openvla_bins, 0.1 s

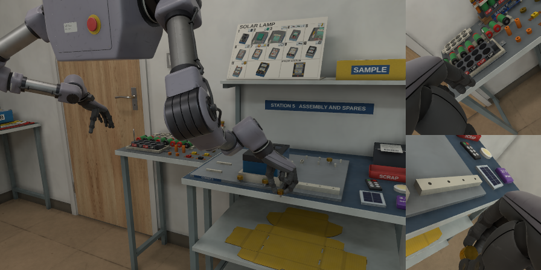R 245 170 963, 3 97 23, 100 -4 2, 15, tips 15 30 124, 22 59 125, 5 60 125, -12 43 56, -28 40 50. L -450 -31 1357, 3 97 23, -48 22 -85, 96, tips 15 12 123, 26 -105 124, 5 -106 125, -16 -106 122, -40 -102 103. Base. Camera 451, -3 -97 -23

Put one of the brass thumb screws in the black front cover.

128 128 128 128 128 128 1 128 128 128 128 128 128 128 128 128 128 128 128 128 128 128 128 128 128 128 128 128 255 128 128 128 128 128 128 128 128 128 128 128 128 128 128 128 129 128 128
